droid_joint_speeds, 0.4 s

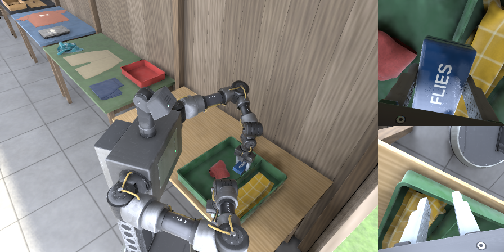R joints 93 12 -102 123 -69 -6 100, 379 -38 181, -3 17 -98, -99 -17 0, 32. L joints 95 48 -113 115 -71 -5 40, 449 331 143, 0 0 -100, 90 -44 0, 58. Torso joints 833. Base. Camera 416 -640 1252, -22 72 -66, 95 30 1

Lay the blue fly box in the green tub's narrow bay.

[0.00, 0.00, 0.00, 0.00, 0.00, 0.00, 0.00, 0.71, -0.12, -0.55, 0.07, -0.47, 0.05, 0.09, -0.08, 0.57, 0.001, 0.000, 0.000, 0.000]
